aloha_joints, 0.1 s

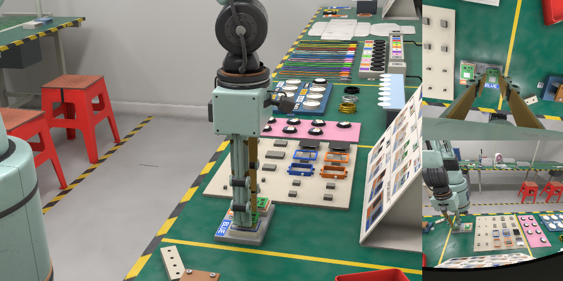R joints 80 34 135 0 11 10, 124 -529 862, 0 0 -100, -100 0 0, 38. Torso joints 113. Camera -788 -753 1371, 89 28 -37, 28 -96 -4
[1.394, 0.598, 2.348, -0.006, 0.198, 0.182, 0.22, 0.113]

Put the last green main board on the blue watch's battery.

[1.394, 0.608, 2.350, -0.007, 0.186, 0.183, 0.20, 0.113]
